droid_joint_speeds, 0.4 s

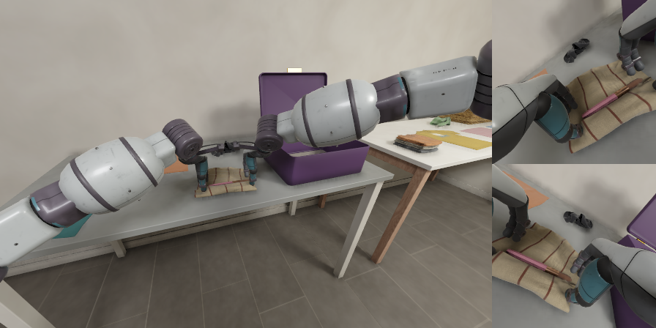R joints -21 138 48 102 70 -48 76, 862 -212 829, 1 4 -100, 100 -9 1, 39, tips 21 28 153, 30 87 154, 6 88 154. L joints 113 25 -68 93 46 -84 57, 878 -26 827, 0 -3 -100, -100 9 0, 39, tips 21 -29 153, 30 -88 155, 6 -88 155. Torso joints 237. Base. Head -16 28. Camera 278 -25 1212, 85 -24 -47, -28 -96 0

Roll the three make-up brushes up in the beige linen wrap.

[0.00, 0.00, 0.00, 0.00, -0.01, 0.00, 0.01, 0.67, 0.000, 0.000, 0.000, 0.000, 0.000, 0.000, 0.000, 0.000, 0.000, -0.01, 0.00, 0.00, 0.00, -0.01, 0.01, 0.00, 0.67, 0.000, 0.000, 0.000, 0.000, 0.000, 0.000, 0.000, 0.000, 0.000, 0.000, 0.000, 0.000, 0.000, 0.00, 0.00]
